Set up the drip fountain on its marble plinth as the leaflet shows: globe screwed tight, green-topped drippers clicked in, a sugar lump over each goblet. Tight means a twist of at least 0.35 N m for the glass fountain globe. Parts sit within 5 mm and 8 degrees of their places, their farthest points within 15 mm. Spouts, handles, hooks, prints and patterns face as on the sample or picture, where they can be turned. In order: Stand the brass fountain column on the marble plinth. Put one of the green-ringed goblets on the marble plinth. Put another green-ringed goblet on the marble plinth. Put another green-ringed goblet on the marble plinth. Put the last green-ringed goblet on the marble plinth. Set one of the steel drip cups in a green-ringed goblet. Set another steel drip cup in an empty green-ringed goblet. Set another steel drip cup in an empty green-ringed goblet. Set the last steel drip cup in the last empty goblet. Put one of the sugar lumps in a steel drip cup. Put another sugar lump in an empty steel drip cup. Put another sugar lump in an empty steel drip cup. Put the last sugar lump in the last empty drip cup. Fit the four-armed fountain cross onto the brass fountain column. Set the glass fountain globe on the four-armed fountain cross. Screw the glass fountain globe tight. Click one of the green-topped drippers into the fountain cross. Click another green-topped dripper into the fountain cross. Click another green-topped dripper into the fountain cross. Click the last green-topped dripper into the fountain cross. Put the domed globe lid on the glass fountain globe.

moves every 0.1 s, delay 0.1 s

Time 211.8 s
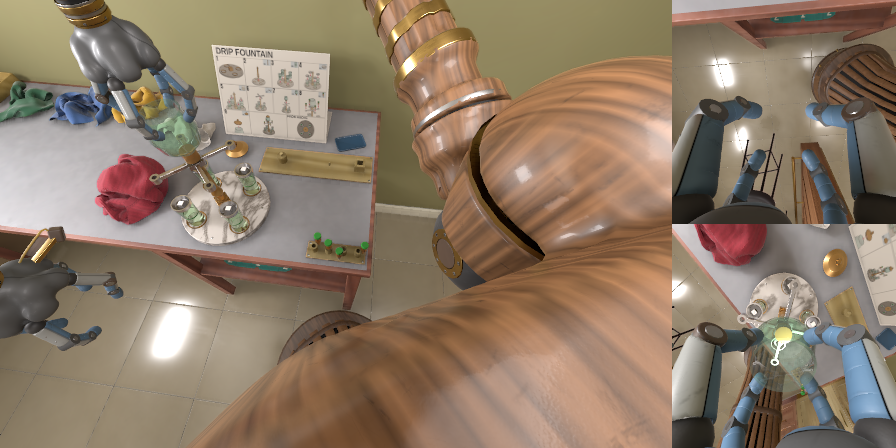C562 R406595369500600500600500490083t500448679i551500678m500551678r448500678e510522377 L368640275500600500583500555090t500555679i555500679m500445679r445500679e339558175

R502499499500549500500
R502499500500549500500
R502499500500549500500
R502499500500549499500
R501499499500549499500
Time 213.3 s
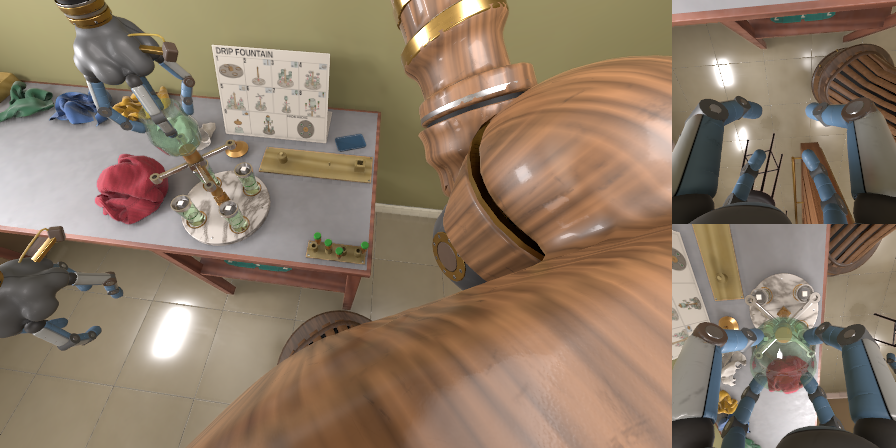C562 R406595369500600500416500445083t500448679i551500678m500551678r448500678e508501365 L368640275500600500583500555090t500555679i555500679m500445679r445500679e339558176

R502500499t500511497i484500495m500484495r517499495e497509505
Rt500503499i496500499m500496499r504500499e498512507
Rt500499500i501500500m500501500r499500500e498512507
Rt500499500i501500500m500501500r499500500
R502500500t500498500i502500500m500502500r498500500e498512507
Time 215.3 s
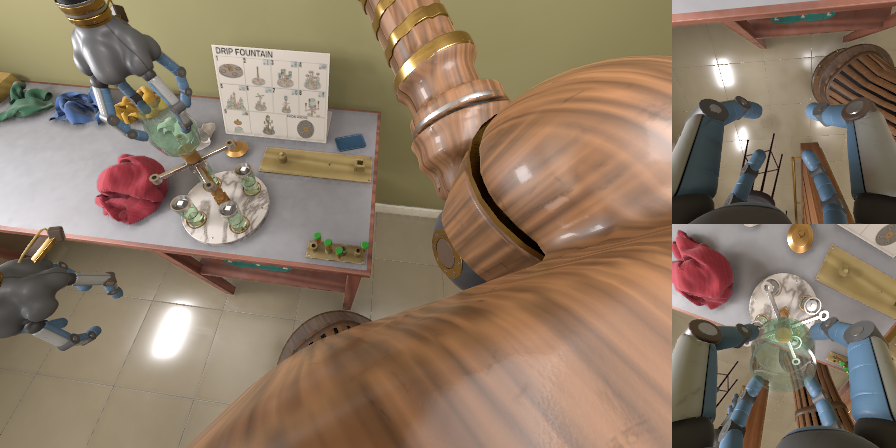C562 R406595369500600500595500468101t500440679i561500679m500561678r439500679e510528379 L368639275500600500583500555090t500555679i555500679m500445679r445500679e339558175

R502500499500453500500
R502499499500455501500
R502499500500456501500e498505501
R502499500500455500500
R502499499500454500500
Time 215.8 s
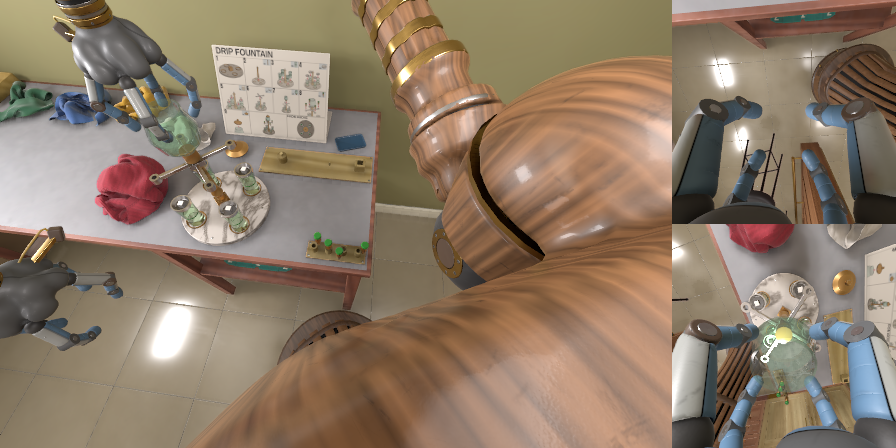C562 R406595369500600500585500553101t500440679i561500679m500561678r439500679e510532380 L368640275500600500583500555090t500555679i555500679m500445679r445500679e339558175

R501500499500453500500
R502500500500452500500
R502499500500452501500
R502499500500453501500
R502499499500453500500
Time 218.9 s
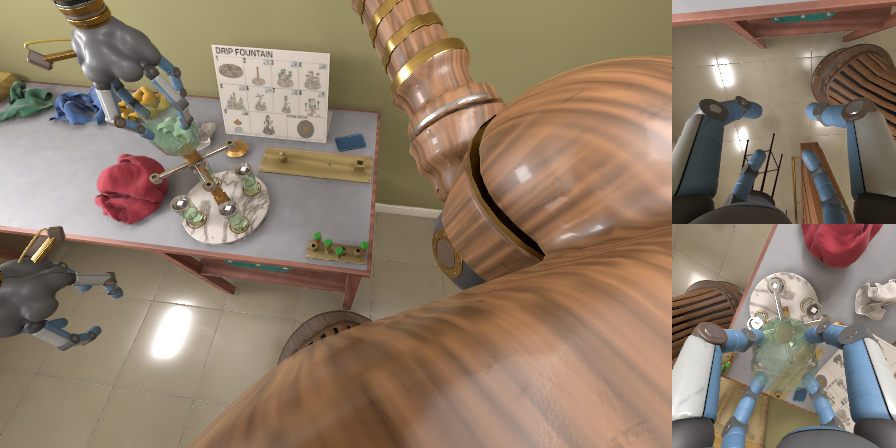C562 R406595369501600500553500585084t500449678i552499678m501553678r448500678e510528379 L368640275500600500583500555090t500555679i555500679m500445679r445500679e339558175

R502499500500548501500
R502499499500548501500
R502499500500547500500
R502499500500547500500
R502499500500548500500
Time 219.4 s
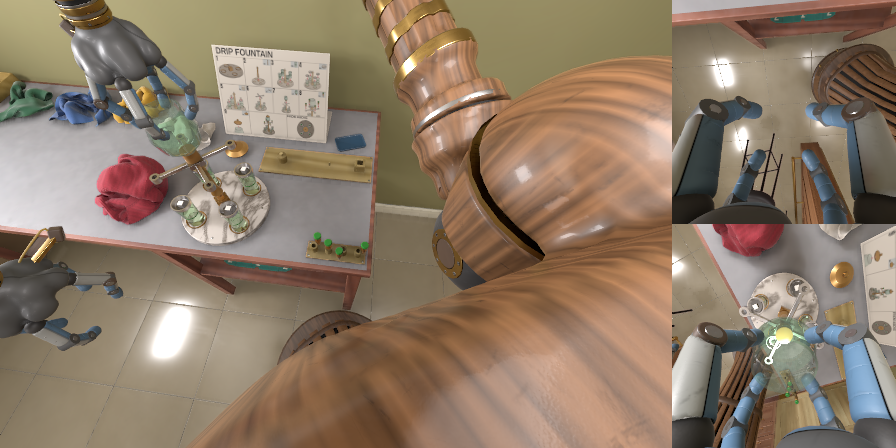C562 R406595369500600500600500509084t500449678i552499678m500553678r448500678e510522377 L368640275500600500583500555090t500555679i555500679m500445679r445500679e339558175

R502499499500548500500
R502499499500548500500
R502499499500548500500
R502499500500547500500
R502499500500547500500
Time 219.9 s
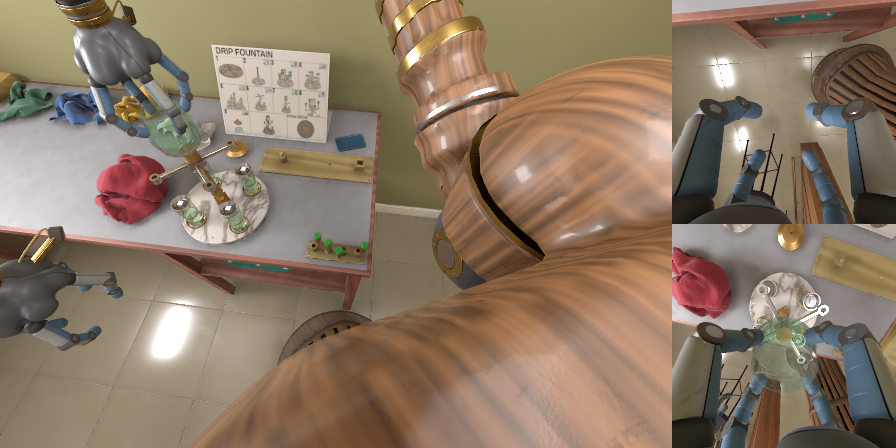C562 R406595369500600499567500426084t500449678i552499678m500553678r448500678e510515374 L368640275500600500583500555090t500555679i555500679m500445679r445500679e339558175

R502499499500548500500
R501499499500549500500
R501499499500549500500
R502499500500550500500
R502499500500550500500t500516495i475502492m498476493r523498493
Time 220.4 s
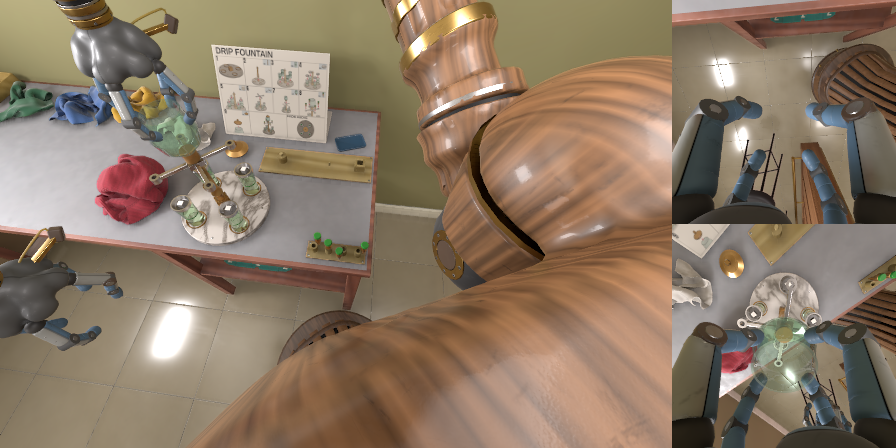C562 R406595369500600500480500402084t500449678i552499678m500553678r448500678e509506369 L368640275500600500583500555090t500555679i555500679m500445679r445500679e339558175

R502499500500549500500
R502499499500547500500e494494494
R502499499500535500500
R502499500500516500500e496504501
hold
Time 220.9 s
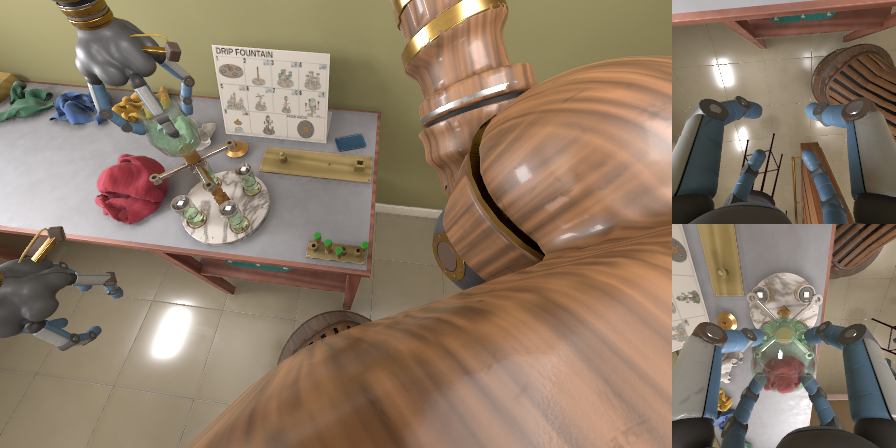C562 R406595369500600500416500446084t500449678i552500678m499553678r448499678e509502365 L368640275500600500583500555090t500555679i555500679m500445679r445500679e339558176

hold
Ri476501492m500476492r524500492
Rt500508498i488500497m500488497r512500497
Rt500501500i499500500m500499500r501500500e497508504
Rt500499500i501500500m500501500r499500500e497512507
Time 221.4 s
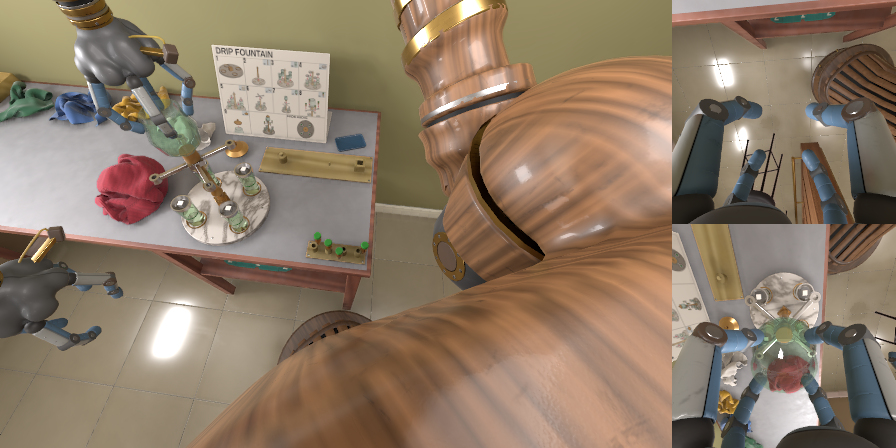C562 R406595369500600500416500446086t500448678i553500679m499553678r447500679e509503366 L368640275500600500583500555090t500555679i555500679m500445679r445500679e339558176

Rt500498500i501500500m500501500r499500500
R502500500t500498500i502500500m500502500r498500500e497511506
R502500499t500498500i502500500m500502500r498500500e497514508
R502500499500489500500t500494500i507500500m500507500r493500500e498520511
R502499500500470500500m500505500r494500500
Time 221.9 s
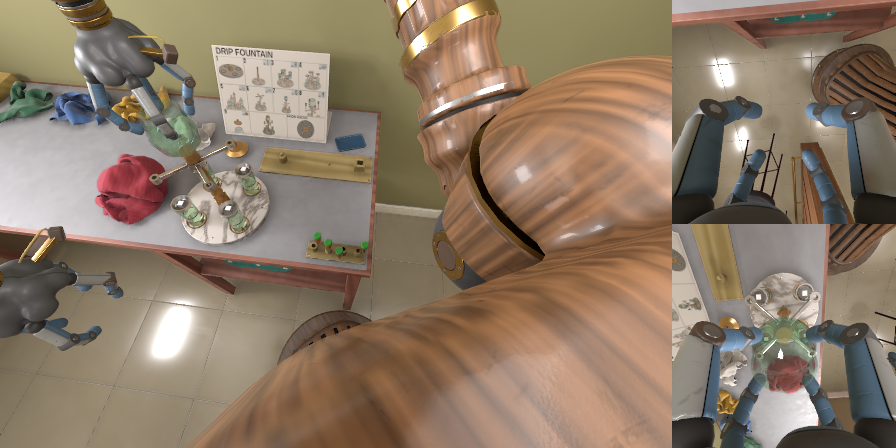C562 R406595369500600500420500440093t500444679i556500679m499557679r444500679e510509370 L368640275500600500583500555090t500555679i555500679m500445679r445500679e339558176

R502500500500458500500i504500500
R502499499500454500500t500498500
R502499499500452500500
R501499499500452500500
R502500500500452500500
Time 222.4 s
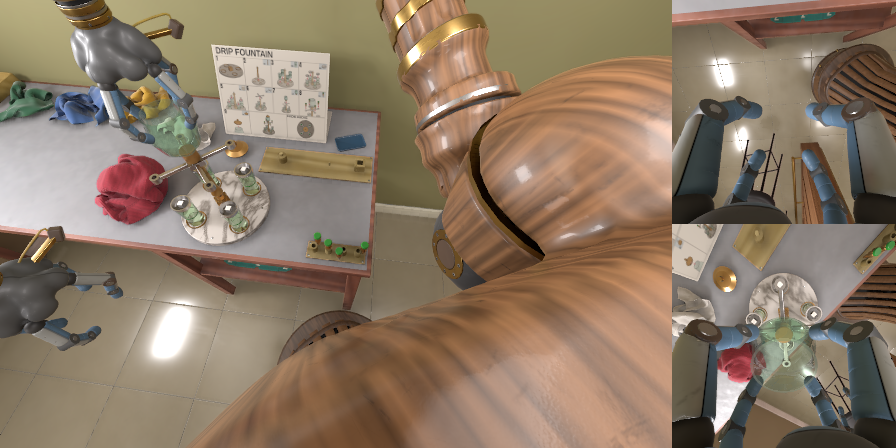C562 R406595369500600500495500400101t500440678i560500679m499560679r439500679e510517375 L368639275500600500583500555090t500555679i555500679m500445679r445500679e339558175

R502500500500452500500
R502499500500453500500
R502499499500453501500
R502499499500452501500
R502499500501452500500
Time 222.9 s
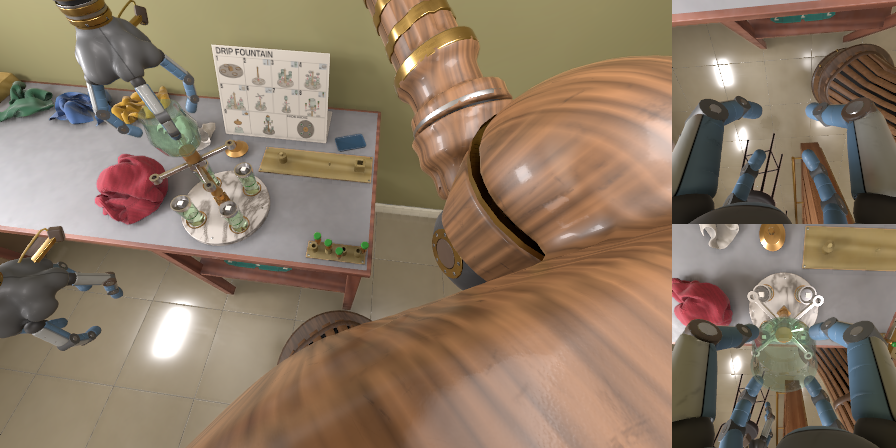C562 R406595369500600500577500436101t500440678i560500679m499560679r439500679e510524378 L368639275500600500583500555090t500555679i555500679m500445679r445500679e339558175

R502499500500453500500
R501500499500453500500
R502500500500452501500
R502500499500453501500
R502499500500456500500
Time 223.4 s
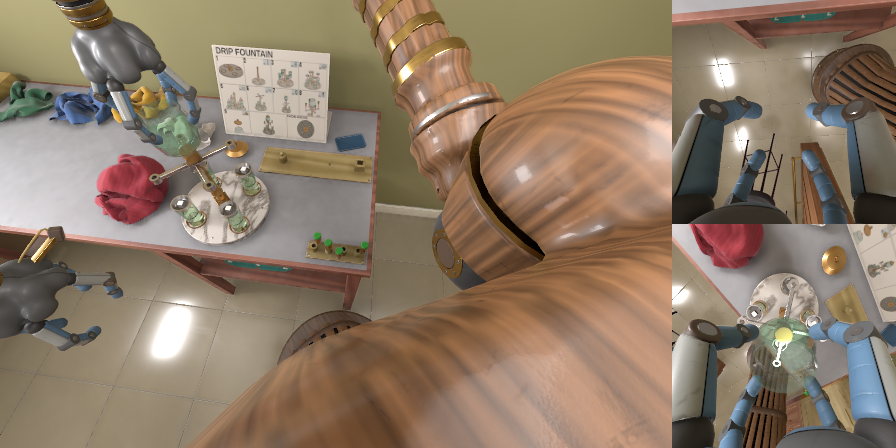C562 R406595369500600500598500521101t500440678i560500679m499560679r439500679e510531380 L368640275500600500583500555090t500555679i555500679m500445679r445500679e339558175

R502499499500456500500e495504500
R501499499500454500500
R502499500501453500500
R502499500500452501500
R502499500500452500500
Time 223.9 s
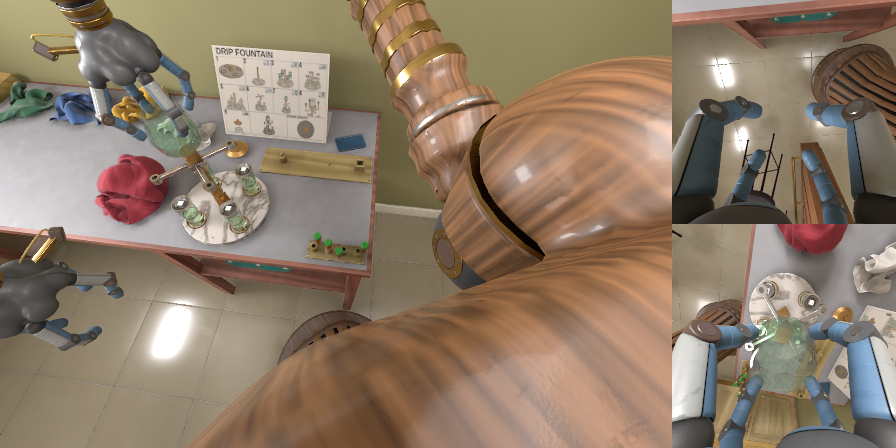C562 R406595369500600500544500590101t500440678i560500679m499560679r439500679e510534381 L368640275500600500583500555090t500555679i555500679m500445679r445500679e339558175

R502500500500452500500
R501499499500452500500
R502499499500453500500
R502499499500453500500
R502500500500453500500
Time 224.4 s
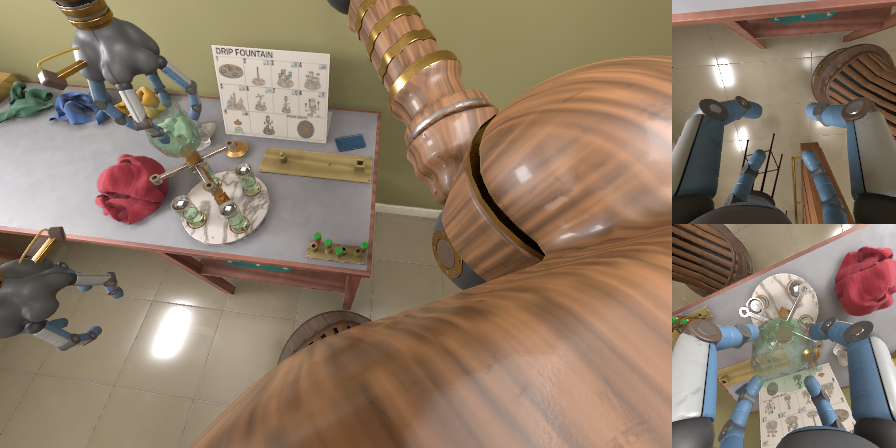C562 R406595369500600500455500590101t500440678i560500679m499560679r439500679e509539382 L368640275500600500583500555090t500555679i555500679m500445679r445500679e339558175

R502500500500454500500
R501499500500455500500
R501499499500455500500
R502499499500467500500
R502499499500485500500
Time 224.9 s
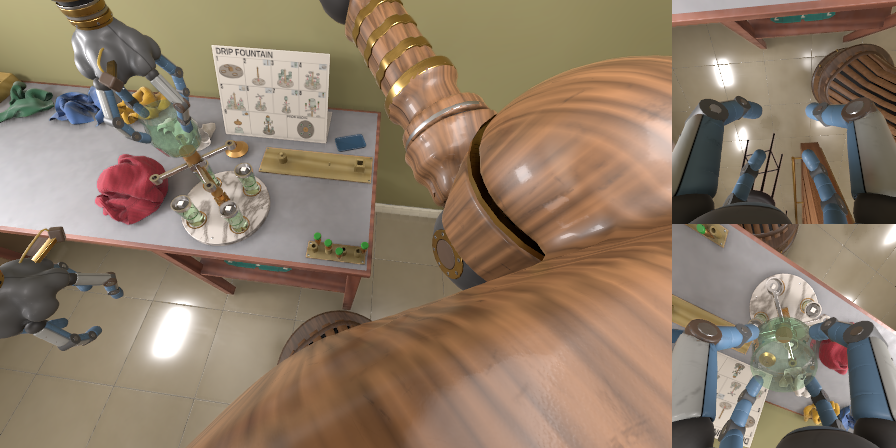C562 R406595369500600499404501530101t500440678i560500679m499560679r439500679e508542382 L368640275500600500583500555090t500555679i555500679m500445679r445500679e339558175

R502499500
hold
hold
Rt500504500i495500500m501495500r505500500
R502499499501501501500
Rt500504500i495500500
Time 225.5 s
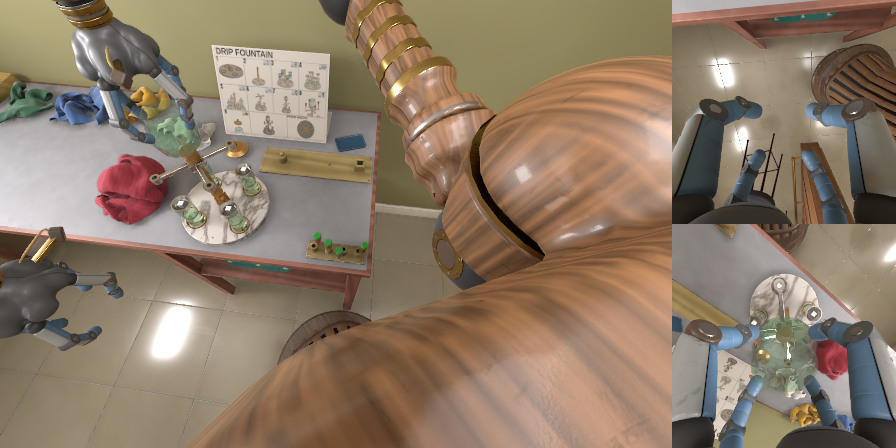C562 R406595369500600500404500527095t500442679i557500679m500557679r442500679e508542382 L368640275500600500583500555090t500555679i555500679m500445679r445500679e339558175

Rt500504500i495500500m500495500r505500500
R502500500500513500500t500504500i495500500m500495500r505500500e499488497
R502500500500533500500t500504500i495500500e501480496
R502498500500545500500t500500501i499500500m499500500r501500500
R502499500500548500500t500506498i490500497m499490497r510500497
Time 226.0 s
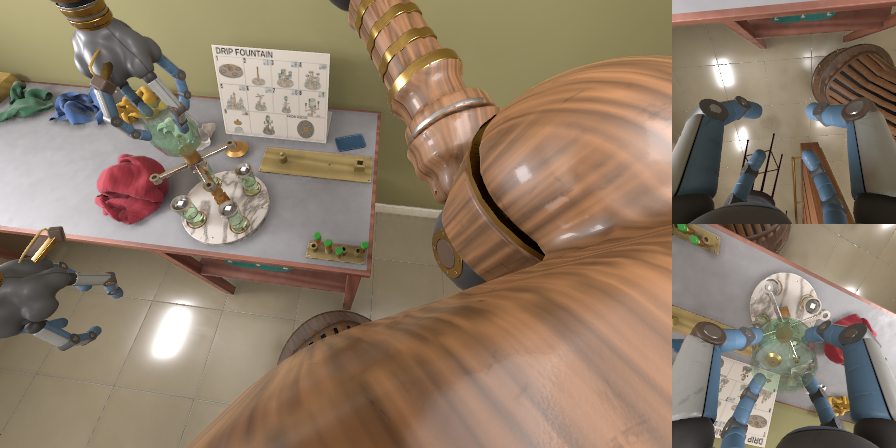C562 R406595369500600501423500564088t500446679i554500679m500554679r446500679e509536381 L368640275500600500583500555090t500555679i555500679m500445679r445500679e339558175

R502500500500548500500t500513496i480500494m500480494r520500494
R502499500500548501500t500518494i474500491m500474491r526500491
R502499500500547501500m500475492
R502499499500544500500e497498498
R502499499500543500500i475501492
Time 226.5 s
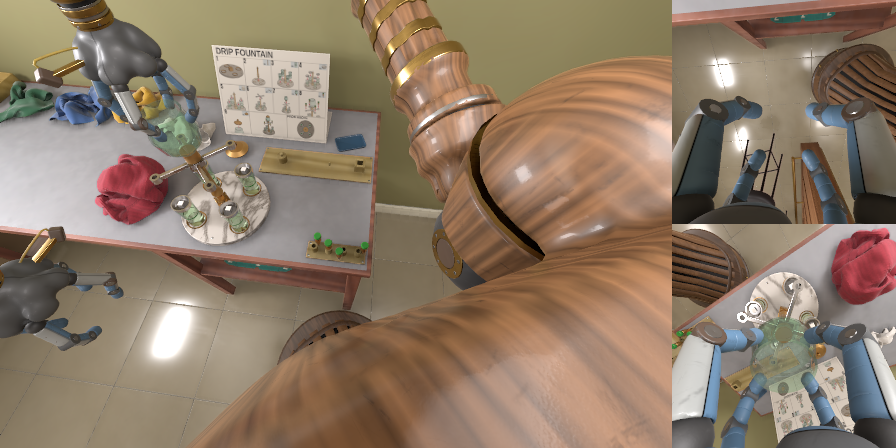C562 R406595369500600500503500600084t500448678i552500678m500552678r448500678e510532380 L368640275500600500583500555090t500555679i555500679m500445679r445500679e339558175

R501499500500544500500
R502499500500546500500
R502499499500548500500
R502499500500548500500
R502499500500548500500
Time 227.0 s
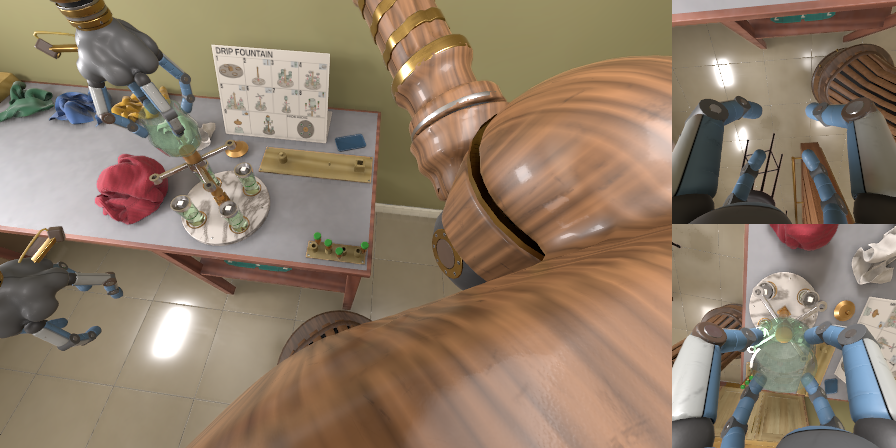C562 R406595369501600500580500560084t500448678i552500678m500552678r448499678e510527379 L368640275500600500583500555090t500555679i555500679m500445679r445500679e339558175

R502499499500548500500
R502499499500548500500
R502499499500548500500
R502499500500547500500
R502499500500547500500
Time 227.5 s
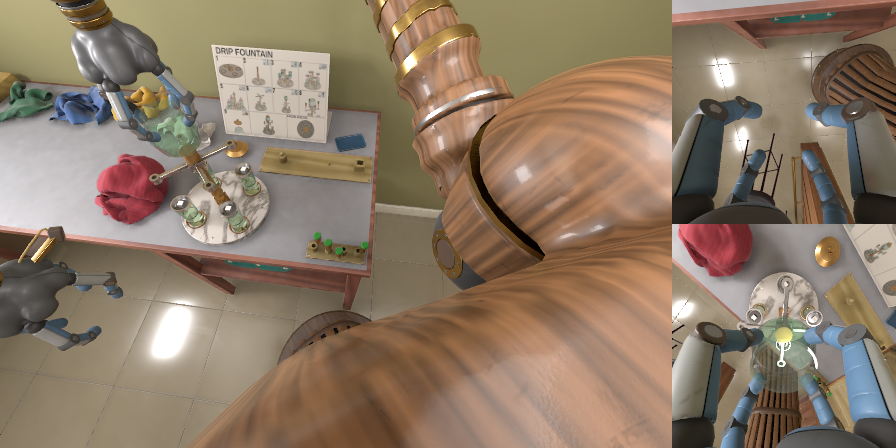C562 R406595369500600499596499473084t500448678i552500678m500552678r448499678e510520376 L368640275500600500583500555090t500555679i555500679m500445679r445500679e339558175

R502499500500548500500
R502499499500548500500
R502499499500548500500
R502499500500548500500
R502499500500548500500
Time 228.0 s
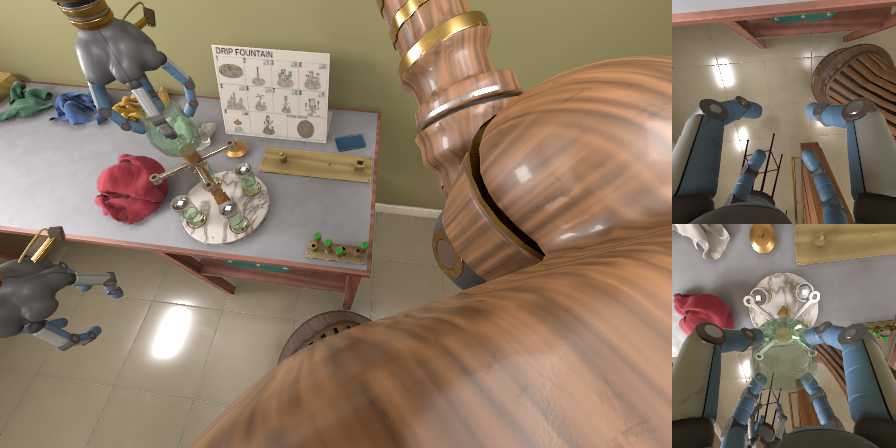C562 R406595369500600499536500407084t500448678i552500678m500552678r448499678e510512372 L368640275500600500583500555090t500555679i555500679m500445679r445500679e339558175

R502499499500549500500
R501499499500550500500i475500492m501476492r525501492
R501499499500550500500
R502499500500549500500
R502499500500548500500
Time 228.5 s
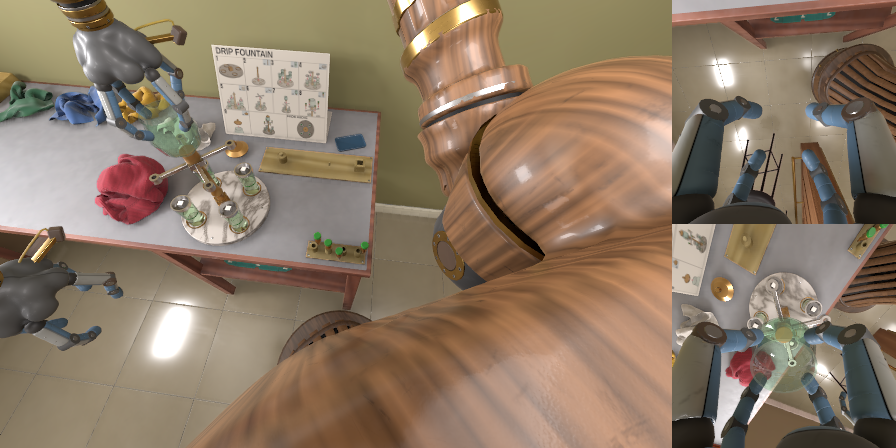C562 R406595369500600500444500417084t500448678i552500678m500552678r448500678e509503367 L368640275500600500583500555090t500555679i555500679m500445679r445500679e339558175

R502499500500543500500e495498497
R502499500500526500500
R502499500
R502499499500501500500
hold
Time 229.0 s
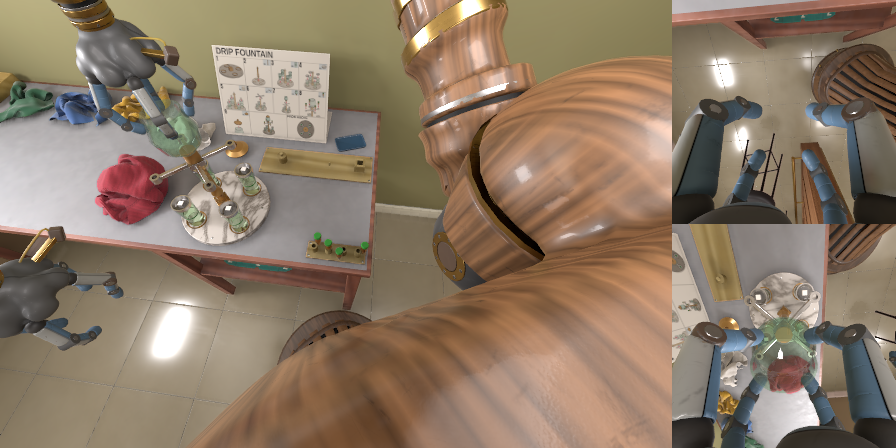C562 R406596369500600500415500447084t500448678i552500678m500552678r448500678e509502365 L368640275500600500583500555090t500555679i555500679m500445679r445500679e339558175

hold
Rt500512497i481500495m501482495r519501495e497508504
R502499500t500504499i493500499m500494499r506500499
Rt500499500i501500500m500501500r499500500e498512507
R502499500500499500500t500499500i501500500m500501500r499500500
Rt500498500i502500500m500502500r498500500e497513507
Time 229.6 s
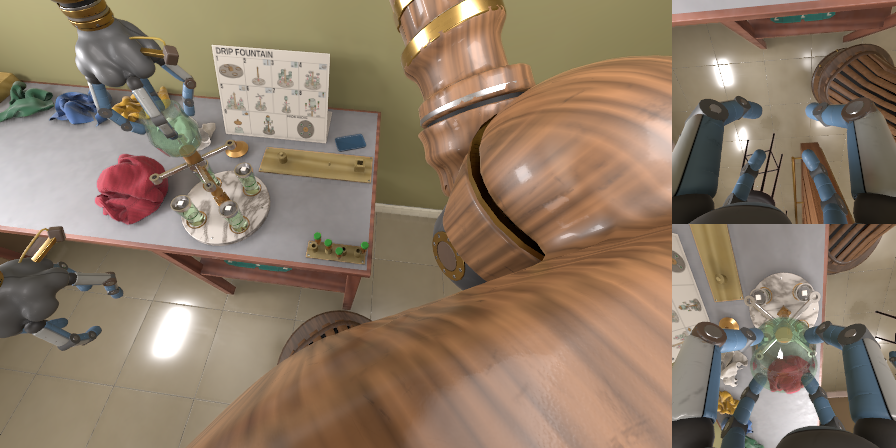C562 R406595369500600500416500446087t500446678i553500679m500553678r446500679e509505368 L368640275500600500583500555090t500555679i555500679m500445679r445500679e339558175

R502500500500497500500t500498500i502500500m500502500r498500500e498516509
R501500500500480500500t500494500i506500500m500506500r495500500e499522512
R502499500500463500500i506500500r495500500
R502499500500455500500
R502499499500453500500
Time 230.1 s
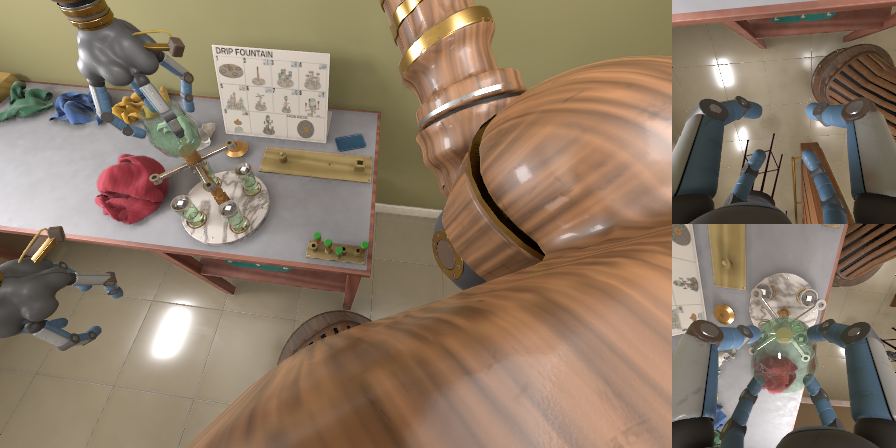C562 R406595369500600500442500418099t500441678i559500679m500559678r441500679e510513373 L368640275500600500583500555090t500555679i555500679m500445679r445500679e339558175

R502500499500452500500r499500500
R501499499500452500500
R502500499500452500500r499500500
R502500500500452501500
R502499500500452501500
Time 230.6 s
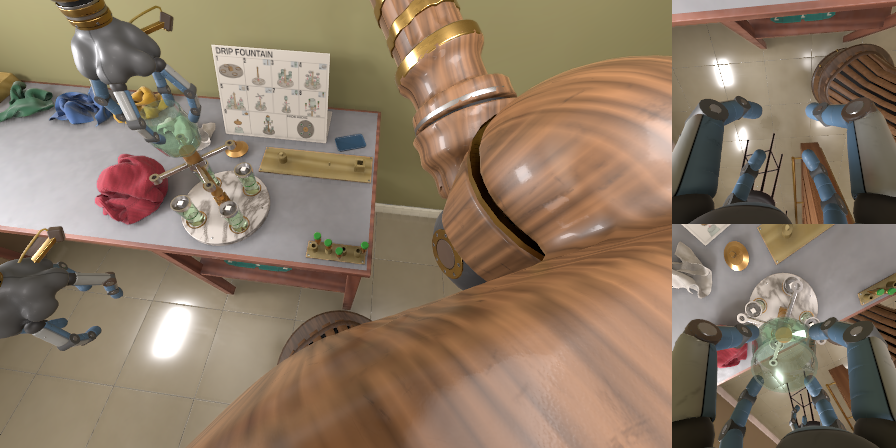C562 R406595369500600500531499405100t500440678i560500679m500560678r440500678e510521377 L368640275500600500583500555090t500555679i555500679m500445679r445500679e339558175

R502499500501453500500
R502499499500453500500
R501499499500452500500
R502500500500452500500
R502499499500452500500
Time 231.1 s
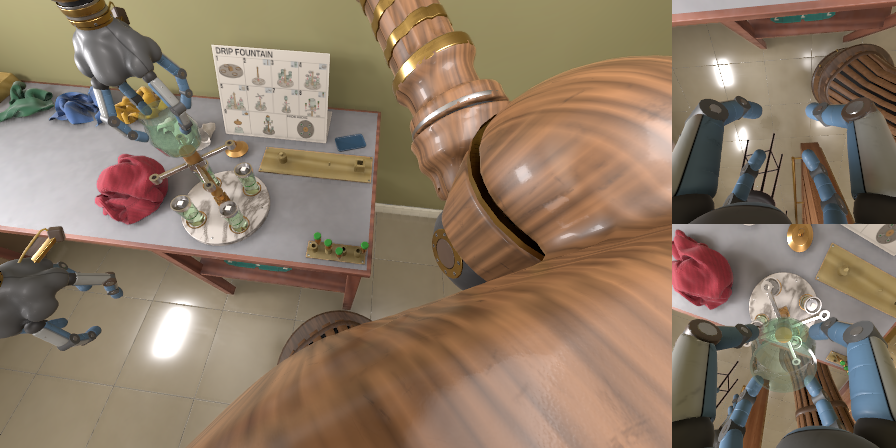C562 R406595369501600500594500467100t500440678i560500679m500560678r440500678e510528379 L368640275500600500583500555090t500555679i555500679m500445679r445500679e339558175

R502499499500453501500
R502499500500455501500
R502500500500456500500e497504500
R501500499500455500500
R501499499500453500500
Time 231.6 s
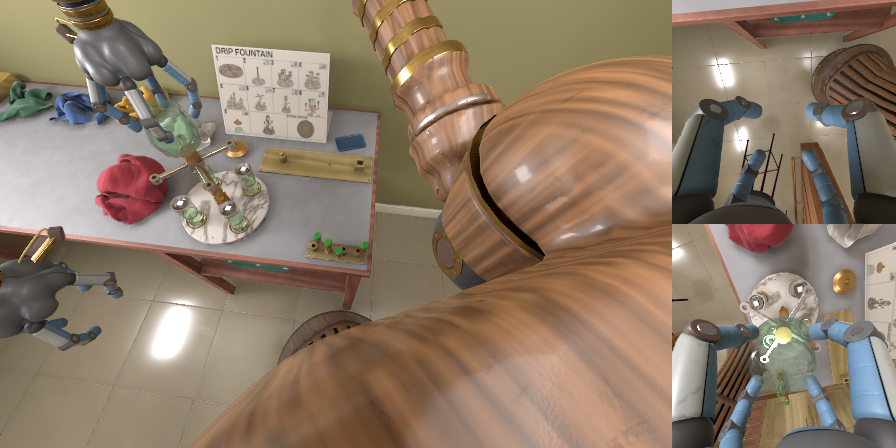C562 R406595369500600500585500553100t500440678i560500679m500560678r440500678e510532380 L368640275500600500583500555090t500555679i555500679m500445679r445500679e339558175

R502499500500452500500
R502499500500452501500
R502500500500452501500
R502499500500453500500
R502499499500453500500
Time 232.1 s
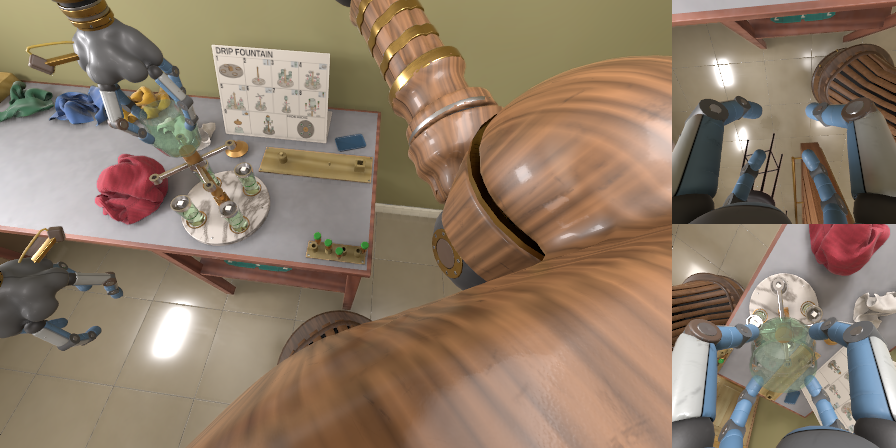C562 R406595369500600500509500600100t500440678i560500679m500560678r440500678e509537381 L368640275500600500583500555090t500555679i555500679m500445679r445500679e339558175

R502500499500454500500
R502499500501454500500
R502499500501454500500
R502499499500455500500
R501499499500455500500
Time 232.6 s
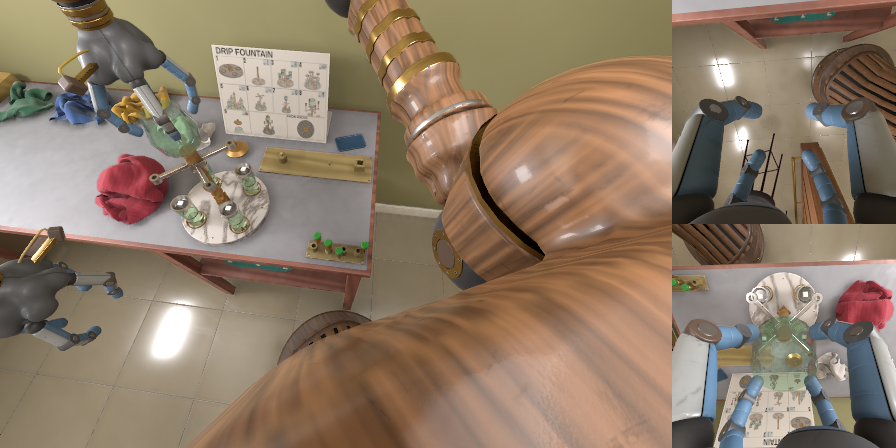C562 R406595369500600500428500569100t500440678i560500679m500560678r440500678e509541382 L368640275500600500583500555090t500555679i555500679m500445679r445500679e339558175

R501499500500458500500
R502500500500474500500
R502500499500491500500
R502499499
hold
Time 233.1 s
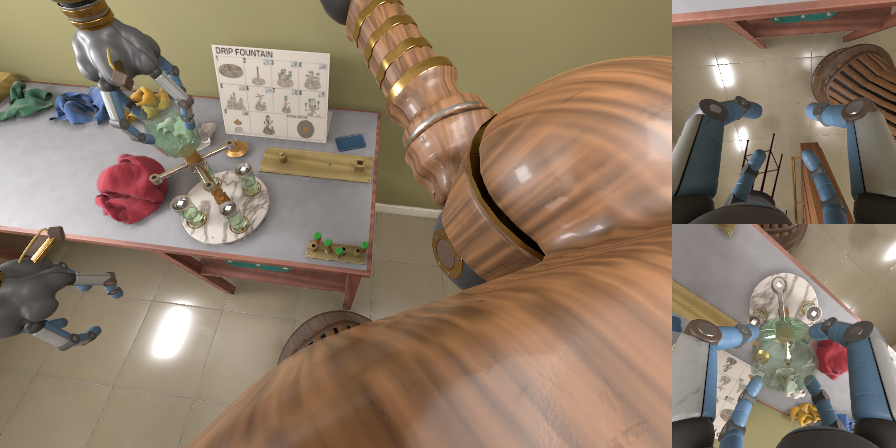C562 R406595369500600500403500526100t500440678i560500679m500560678r440500678e508542382 L368640275500600500583500555090t500555679i555500679m500445679r445500679e339558175

Rt500502500i497500500m500498500r502500500
Rt500504500i495500500m500496500r504500500
hold
Rt500504500i495500500m500496500r504500500
R502499500500504500500t500504500i495500500m500496500r504500500
R502499500500521500500t500504500i495500500m500496500r504500500e502483497
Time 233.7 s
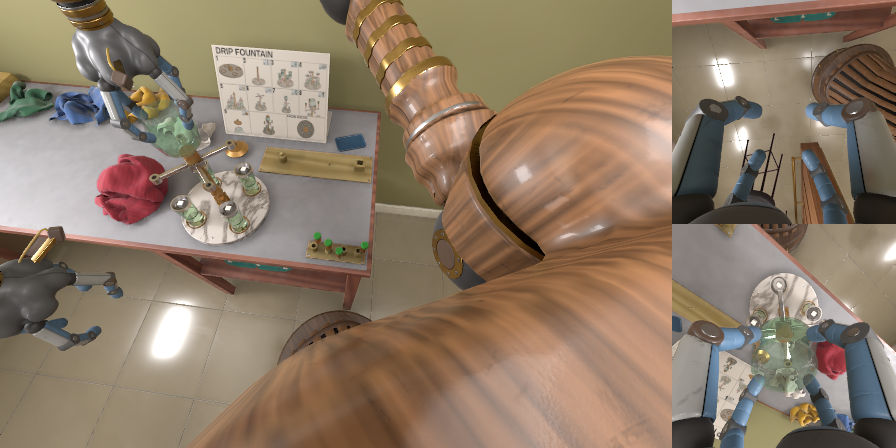C562 R406595369500600500404500527092t500445678i555500679m500556678r444500679e508542382 L368640275500600500583500555090t500555679i555500679m500445679r445500679e339558175

R502499499500539500500t500504500i495500500m500496500r504500500
R502498499501547500500t500499500i500501500m499501500r504500500
R502499500500548500500t500501500i496501499m499497500
R502499500500548501500t500508498i486501496m500487497r513500497
R502499501500548501500t500516495i476500492m500477493r522500493
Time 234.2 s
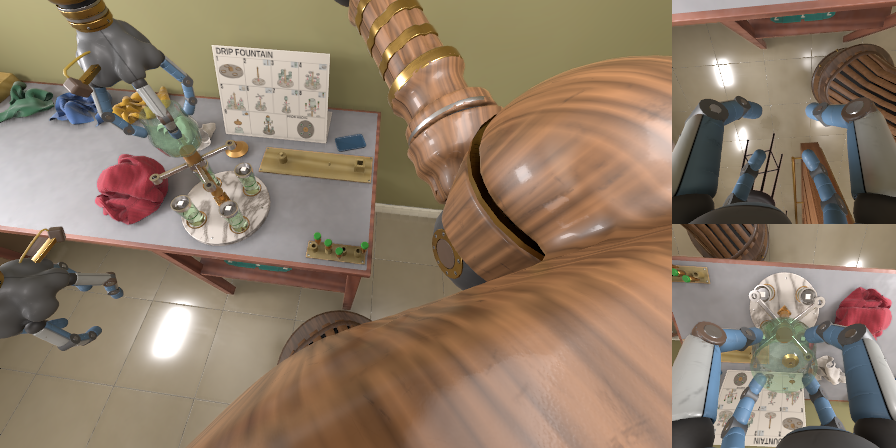C562 R406596369501600500450500587088t500447678i553500679m500554679r447500679e510534381 L368640275500600500583500555090t500555679i555500679m500445679r445500679e339558175

R502499500500546500500t500517495i473500491m500474492r526500492
R502499499500544500500r525500492e497498498
R502499499500543500500
R502499500500545500500
R502499500500547500500
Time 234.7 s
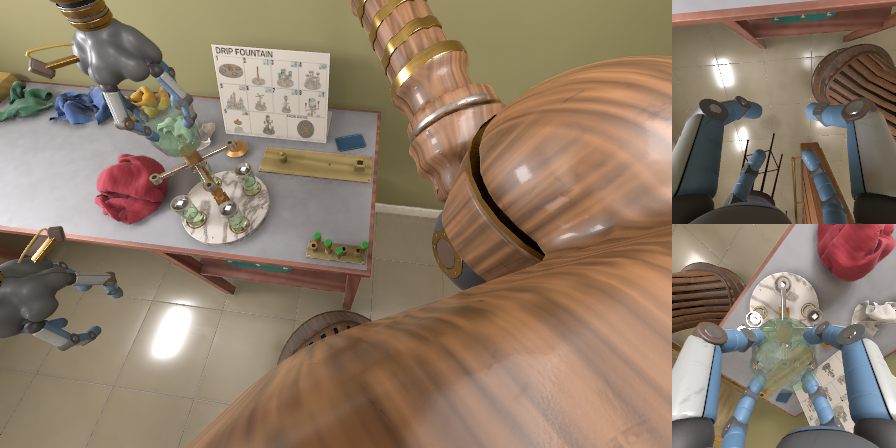C562 R406595369501600500534500594083t500449678i551499678m500551678r448500678e510530380 L368639275500600500583500555090t500555679i555500679m500445679r445500679e339558175

R502499500500548500500
R502499500500548500500
R502499499500548500500
R502499499501548500500
R502499499501547500500
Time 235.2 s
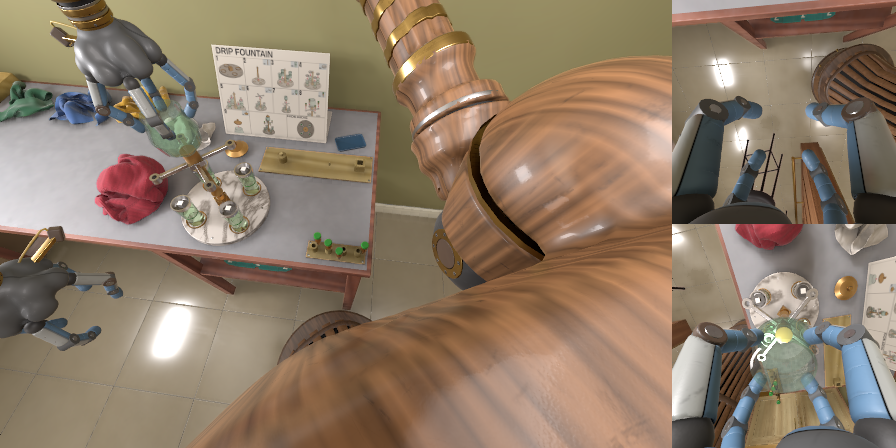C562 R406595369501600500596500529083t500449678i551499678m500551678r448500678e510524378 L368639275500600500583500555090t500555679i555500679m500445679r445500679e339558175

R502499500500547500500
R502499500500548500500
R502499500500548500500
R502499500500548500500
R502499499500548500500
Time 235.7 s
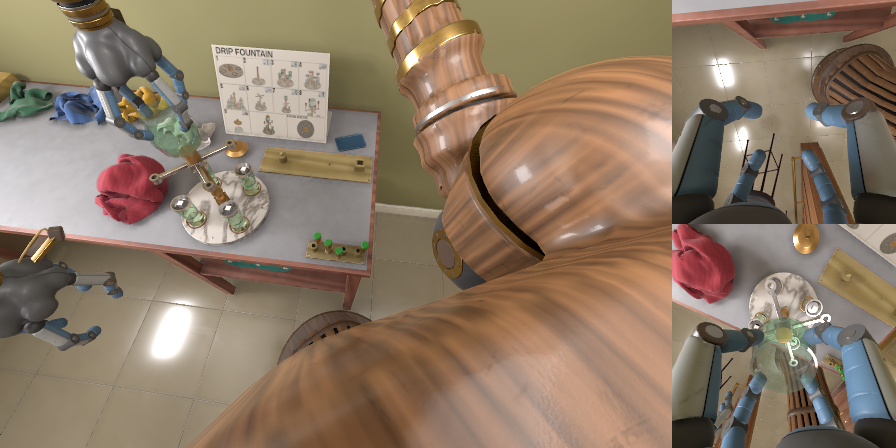C562 R406595369500600499581500441083t500449678i551499678m500551678r448500678e510517375 L368639275500600500583500555090t500555679i555500679m500445679r445500679e339558175

R502499499500548500500
R502499500500548500500
R502499499500548500500
R502499499500549499500
R501500500500550499500
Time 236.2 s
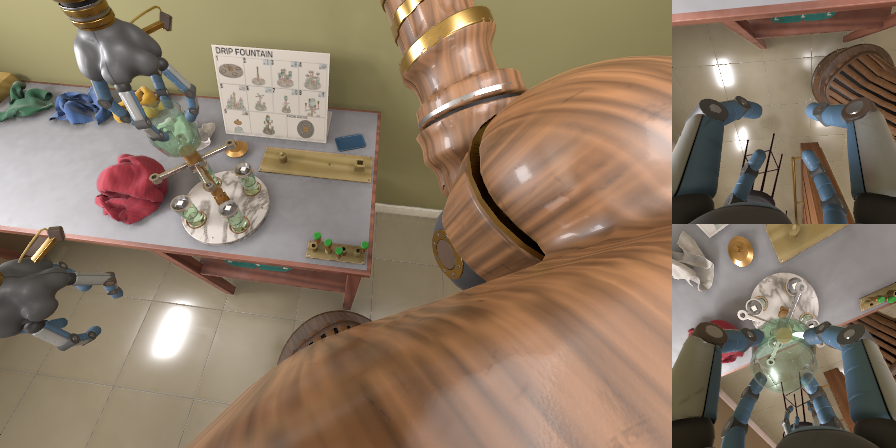C562 R406596369500600500501500400083t500449678i551499678m500551678r448500678e510509370 L368639275500600500583500555090t500555679i555500679m500445679r445500679e339558175

R501500500500550500500
R502499500500549500500
R502499500500547500500
R502499500500537500500e495498497
R502499499500518500500
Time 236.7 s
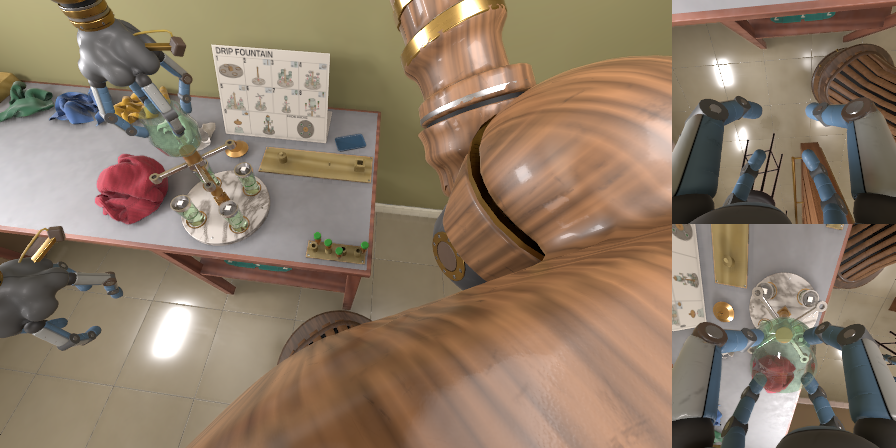C562 R406596369500600500421500439083t500449678i551499678m500551678r448500678e508502365 L368639275500600500583500555090t500555679i555500679m500445679r445500679e339558176

hold
R502499499500500500500
hold
hold
Rt500509497i486501496m500487496r514500496e497508504
Rt500501500i499500500m500499500r501500500
